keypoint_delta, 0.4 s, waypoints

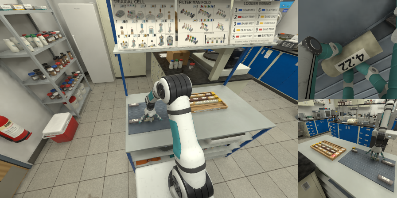R 11 769 566, -1 100 5, -16 -5 99, 32, tips 0 -27 146, 99 -32 140, 12 19 145, -11 19 146, -100 -33 140. Base. Camera 1663, 0 68 74, 100 0 0

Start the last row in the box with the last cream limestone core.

R502500500497499516502501487t500523487i494503504m493482490r507482490l499500499 B500500500
